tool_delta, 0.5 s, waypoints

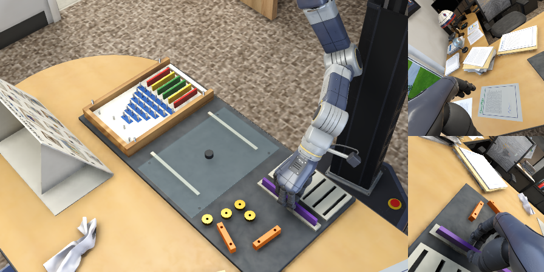R 180 1146 762, -2 100 -3, -74 -3 -67, 6, tips 15 36 124, 24 56 125, 6 56 125, -10 40 66, -21 39 59. L 497 776 638, 0 100 0, 58 0 82, 96, tips 15 12 123, 21 -106 124, 4 -106 125, -13 -107 122, -28 -104 102. Base. Camera 1189, -3 76 65, 100 4 0

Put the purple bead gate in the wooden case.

R500501483500500500494t502517494i498493497m499492496r500500495l501501495 L500500500 B500500500
